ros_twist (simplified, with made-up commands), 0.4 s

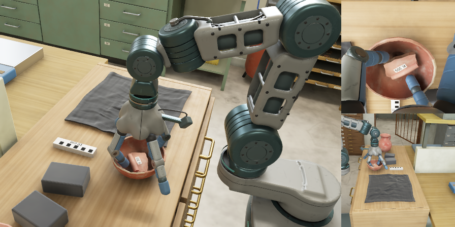R 467 67 44, 0 0 -100, 70 71 0, 52, tips 0 -36 157, 123 0 139, 0 36 158, -123 0 138. Camera 312 588 578, 14 -79 -59, -96 -25 11

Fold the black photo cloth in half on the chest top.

twist: {linear: {x: 0.001, y: -0.002, z: 0.105}, angular: {x: 0.00, y: 0.00, z: -0.07}}
gripper: {position: 0.052}
thumb: {thumb_x: 0.000, thumb_y: 0.000, thumb_z: 0.000}
index: {index_x: 0.000, index_y: 0.000, index_z: 0.000}
middle: {middle_x: 0.000, middle_y: 0.000, middle_z: 0.000}
ring: {ring_x: 0.000, ring_y: 0.000, ring_z: 0.000}
